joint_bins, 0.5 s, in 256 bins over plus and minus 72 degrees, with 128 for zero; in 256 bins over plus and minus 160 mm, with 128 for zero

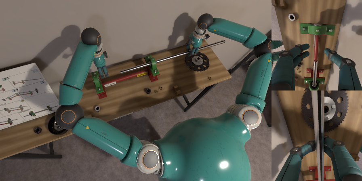R joints 138 76 -96 91 -69 89 43, 558 -257 88, 1 1 -100, -100 1 -1, 0, tips 0 1 141, 12 3 144, -12 3 144. L joints 141 77 -87 83 -69 103 38, 553 287 173, 0 0 -100, 100 0 0, 40, tips 0 29 146, 12 -28 147, -12 -28 147. Torso joints 332. Base. Camera 101 279 841, 39 -16 -91, -35 -94 1

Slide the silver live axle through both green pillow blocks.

130 115 127 127 131 125 139 0 128 128 128 128 128 128 128 128 128 128 128 128 128 128 128 128 81 128 128 128 128 128 128 128 128 128 129 128 128 128
